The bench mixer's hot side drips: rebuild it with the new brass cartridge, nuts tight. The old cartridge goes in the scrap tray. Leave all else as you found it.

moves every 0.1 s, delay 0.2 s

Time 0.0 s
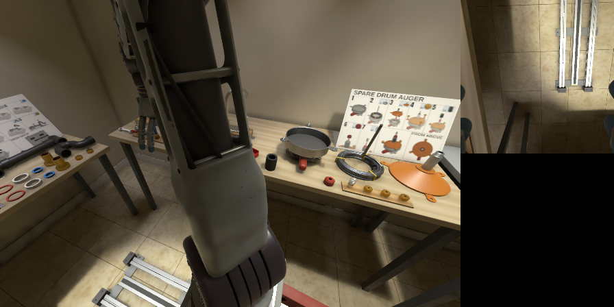C538 R439585383500600500463500407126t518426647i518574647m482574647r482426647e482478311 E431538

hold
R500499500
R500495500e501495500
R501488500e502489500
R501483499e502483500
R501479499e503481500
R501474500e504480499
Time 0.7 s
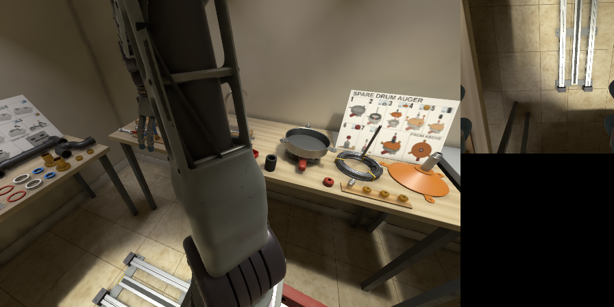C538 R439585384500600500463500407126t518426647i518574647m482574647r482426647e482478311 E431538

R501475500e504480499
R500478500e504480500
R500478500e504480500
R501479500e504481501
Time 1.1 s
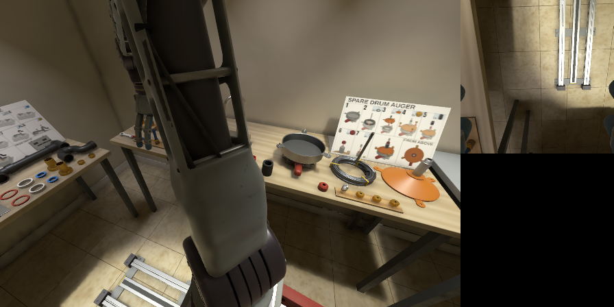C538 R437583384500600500463500407126t518426647i518574647m482574647r482426647e481478311 E431538

R501479500e504481500
R500479500e504481500
R500479499e504481501
R500479499e504481501
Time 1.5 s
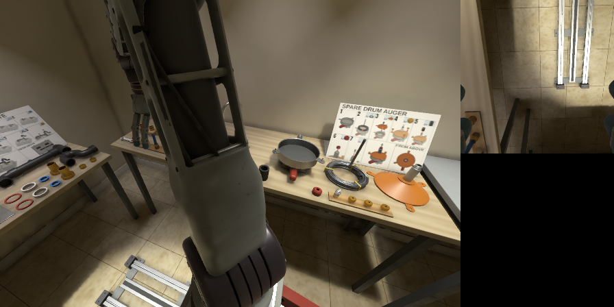C538 R434583386500600500463500407126t518426647i518574647m482574647r482426647e480479313 E431538

R500479500e505481501
R501477500e505481501
R501478500e505482501
R500479500e505483501
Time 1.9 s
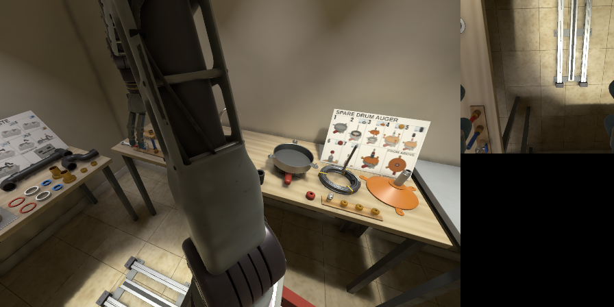C538 R429583387500600500463500407126t518426647i518574647m482574647r482426647e477479315 E431538

R499480500e505484501
R500479500e505484501
R500480500e505484502
R499480501e505484502
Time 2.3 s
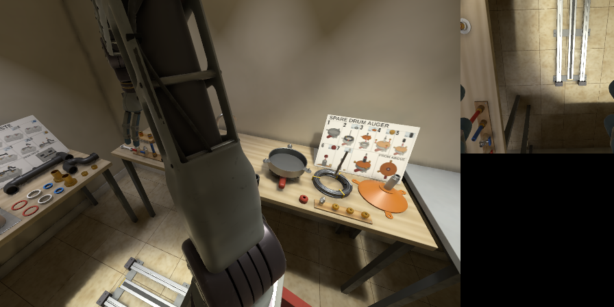C538 R425583389500600500463500407126t518426647i518574647m482574647r482426647e474482317 E431538

R498483501e504486503
R497488501e503489504
R497493501
hold
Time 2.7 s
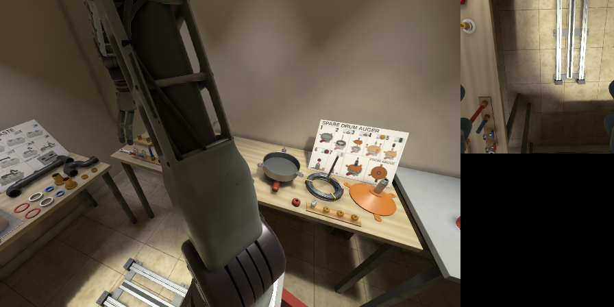C538 R417584392500600500463500407126t518426647i518574647m482574647r482426647e470484321 E431538

hold
hold
hold
R500500498500501500500
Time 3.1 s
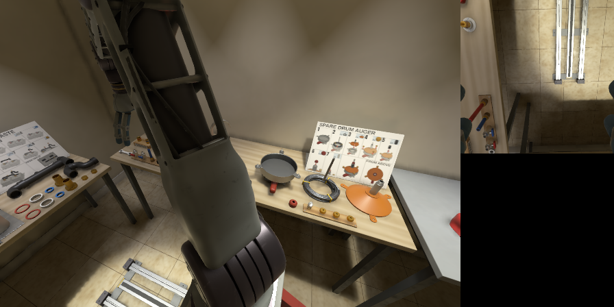C538 R415585393500600500463500407126t518426647i518574647m482574647r482426647e468486322 E431538

R498500486500506500500
R496501471500512500500
R494501453500519500500
R493502442500525500500
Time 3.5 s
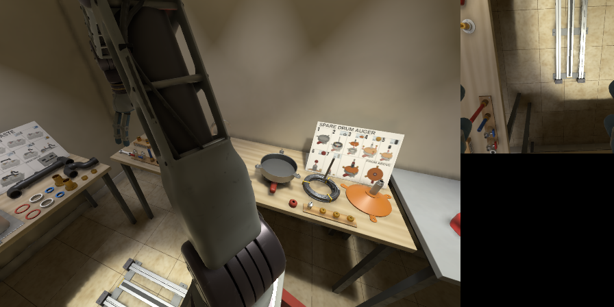C538 R415585390500600500460500408126t518426647i518574647m482574647r482426647e469485321 E431538

R492502435500528500500
R492502435500528500500
R491502434500528500500
R492502434499529500500
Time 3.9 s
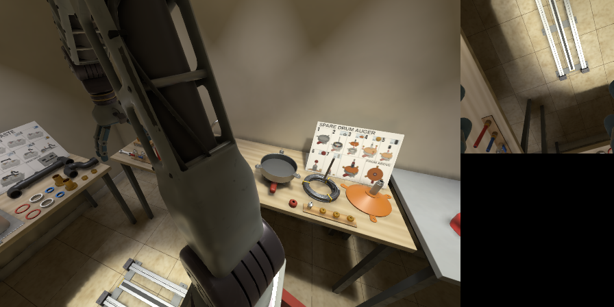C538 R412586368500600501432500426126t518426647i518574647m482574647r482426647e472479308 E431538

R491502434499529500500
R492501437499528500500
R493501446499522500500
R495501458499516500500
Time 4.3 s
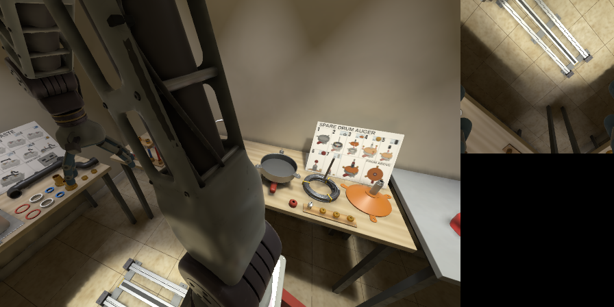C538 R408587340500600501408500460126t518426647i518574647m482574647r482426647e476475295 E431538

R497501476499509500500
hold
hold
hold
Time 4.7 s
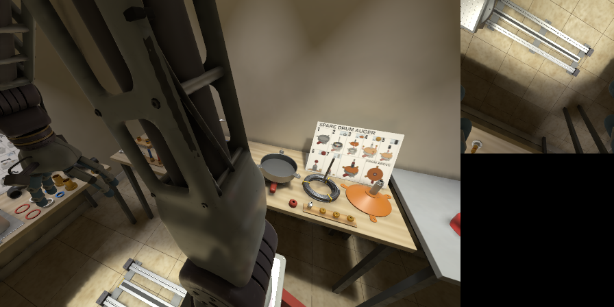C538 R406587322500600501401501484126t518426647i518574647m482574647r482426647e479474289 E431538

R500500500500500500500
B502500496
B507500489
B512500480
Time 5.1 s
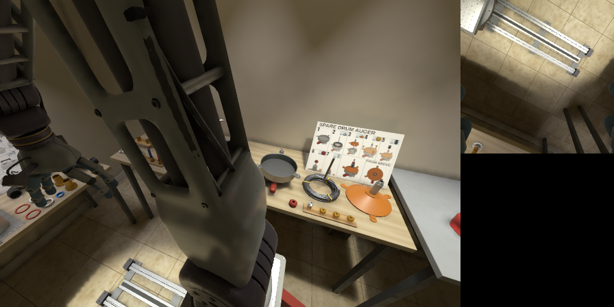C538 R406587322500600500401500484126t518426647i518574647m482574647r482426647e479474289 E431538

B518500472
B523501463
R499500501 B528502456
B532503449
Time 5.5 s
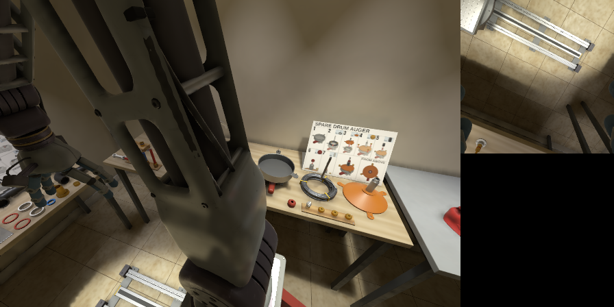C538 R406587322500600500401500484126t518426647i518574647m482574647r482426647e479474289 E431538

B537504443
B542506436
B546510431
B550513426
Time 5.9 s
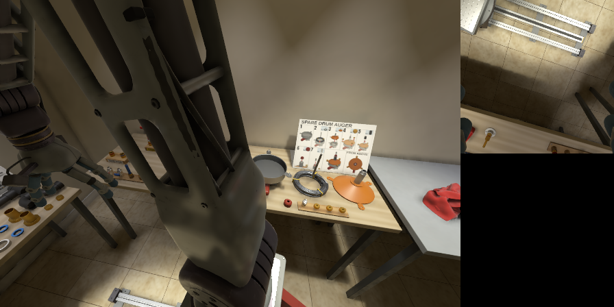C538 R405587322500600500401500484126t518426647i518574647m482574647r482426647e477474291 E431538

B553516423
B554521419
B555525417
B555528415
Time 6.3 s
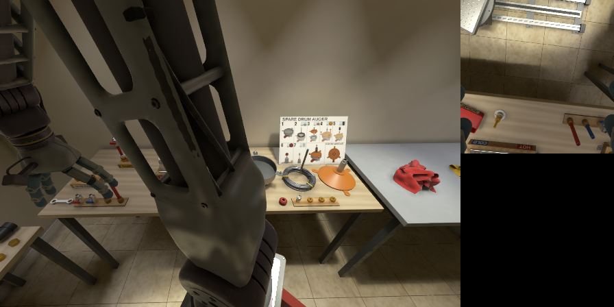C538 R405587322500600500401500484126t518426647i518574647m482574647r482426647e479474289 E431538

B554532415
B551535415
B548538416
B544540417
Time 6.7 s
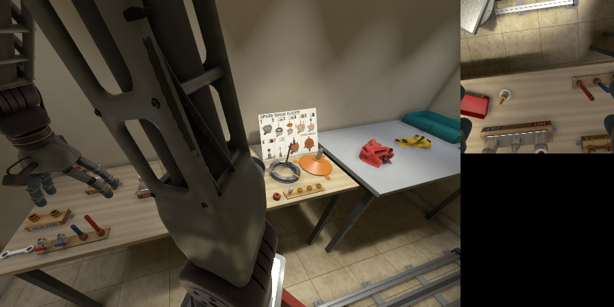C538 R405587322500600500401500484126t518426647i518574647m482574647r482426647e479474289 E431538

B540540420
B536540424
B531539428
B526538433
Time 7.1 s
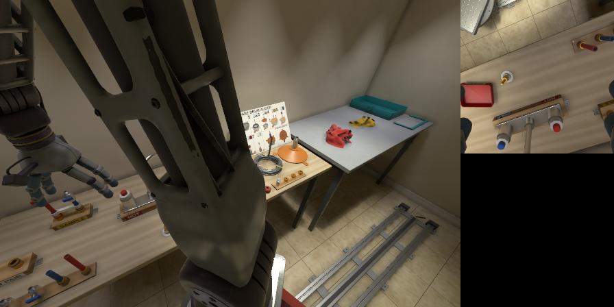C538 R405587322500600500401500484126t518426647i518574647m482574647r482426647e479474289 E431538

B521535438
B517531445
B514527451
B510523459
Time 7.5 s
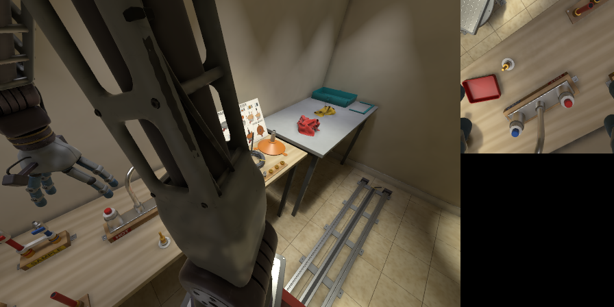C538 R405587322500600500401500484126t518426647i518574647m482574647r482426647e479474289 E431538

B507519466
B506515475
B504510483
B501505491
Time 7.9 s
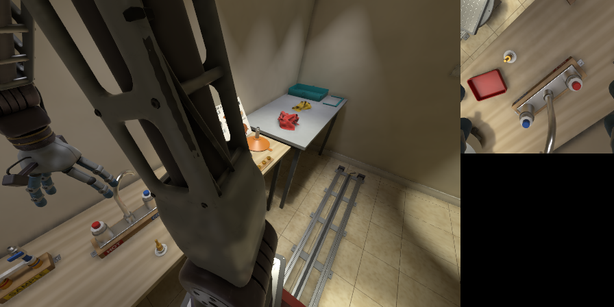C538 R405587322500600500401500484126t518426647i518574647m482574647r482426647e478474289 E431538

hold
hold
hold
hold
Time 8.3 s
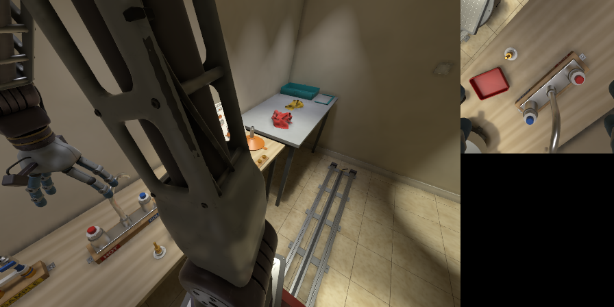C538 R405587322500600500401500484126t518426647i518574647m482574647r482426647e479474289 E431538

E510504
E535513
E569526
E600538
E619545
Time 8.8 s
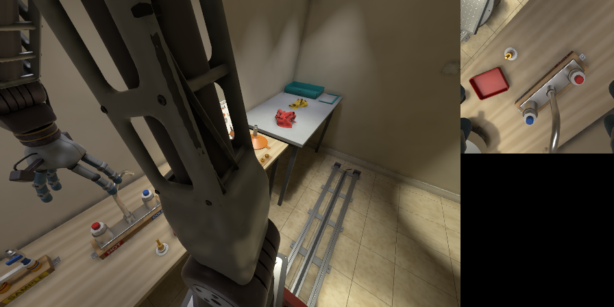C539 R409587326500600500401500488126t518426647i518574647m482574647r482426647e481473290 E433539

E620545
E601538
E567526
hold
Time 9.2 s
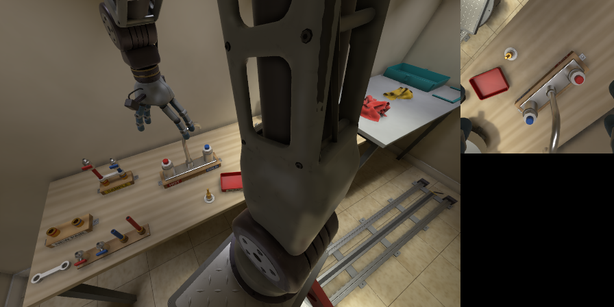C550 R468583360500600500408500538126t518426647i518574647m482574647r482426647e513470293 E462550

hold
hold
hold
hold
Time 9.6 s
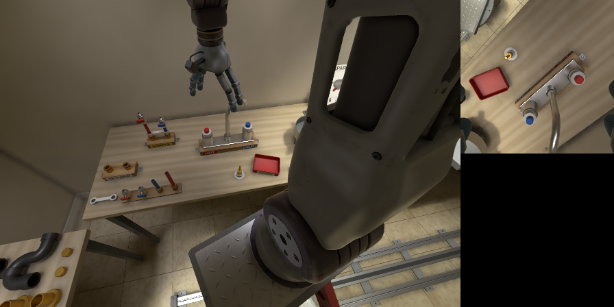C554 R491582364500600500415500553126t518426647i518574647m482574647r482426647e524468291 E472554

hold
R494509508t500501500i500499500m500499500r500501500
R487518517t500504500i500496500m500496500r500504500
R480527525t500508500i500492500m500492500r500508500
R478530528t500510500i500490500m500490500r500510500
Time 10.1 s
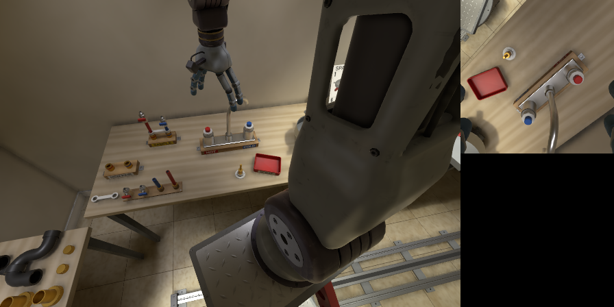C554 R489584366500600500416500554126t518427647i518573647m482573647r482427647e523469293 E472554

R476534531t500510500i500490500m500490500r500510500
R477534530t500508500i500490500m500490500r500510500
R479534527t500506500i500489500m500489500r500511500
R482535523t500505500i500489500m500489500r500511500
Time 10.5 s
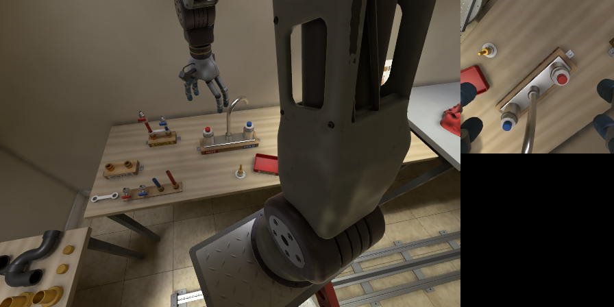C554 R480597378501600499416501554107t518439647i518561647m482561647r482439647e514475309 E472554

R486538518t500506500i500489500m500489500r500511500
R490540513t500507500i500489500m500489500r500511500
R494537508t500508500i500489500m500489500r500511500
R497532504t500508500i500489500m500489500r500511500
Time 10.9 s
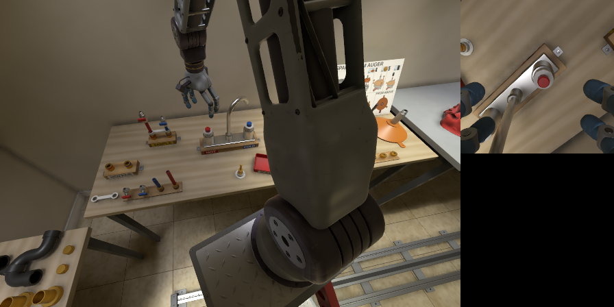C554 R473613387501600499416501554087t518446647i518549647m482549647r482451647e506485323 E472554

R499519501t500508500i500489500m500489500r500511500
Rt500508500i500490500m500490500r500510500
Rt500509500i500495500m500495500r500505500
Rt500509500i500496500m500496500r500504500
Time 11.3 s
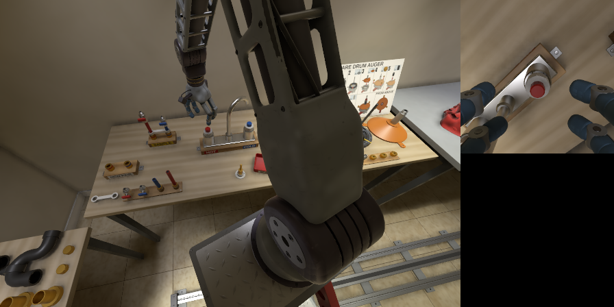C554 R472624389500600500416501554062t518457647i518535647m482535647r482465647e502492331 E472554

R500500500t500510500
Rt500504499i500491498m500491498r500509498
R501501501500503500500t500501500i500499500m500499500r500501500
R503504502500514500500t500502500i500497500m500497500r500503500
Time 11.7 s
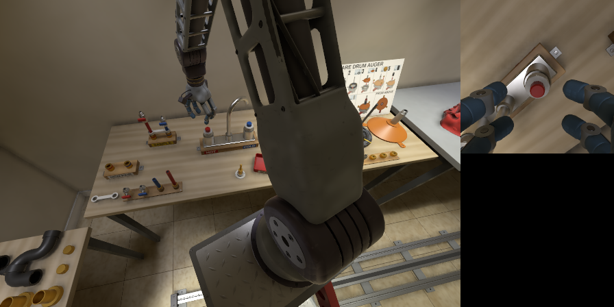C554 R472624389500600500416500554046t518468647i518530647m482530647r482470647e502492331 E472554

R507508502500528500500t500505500i500498500m500498500r500502500
R509511502500543500500i500497500m500497500r500503500
R510513502500553500500t500505500
R510515503501557500500t500507498i500490497m500490497r500510497
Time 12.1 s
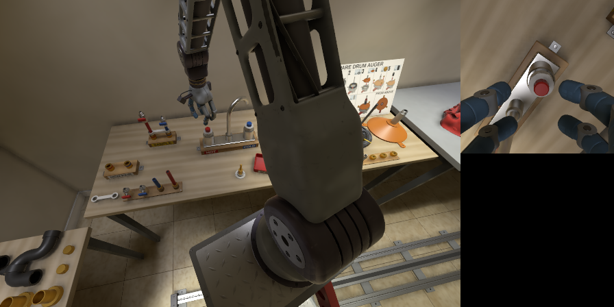C554 R474626390500600500434500575041t518470647i518527647m482527647r482473647e502493332 E472554

R509517502501558500500t500501500i500499500m500499500r500501500
R506519501501559500500t500501500i500501500m500501500r500499500
R503520499500559500500
R500519498500559500500i500502501m500502501r500498501
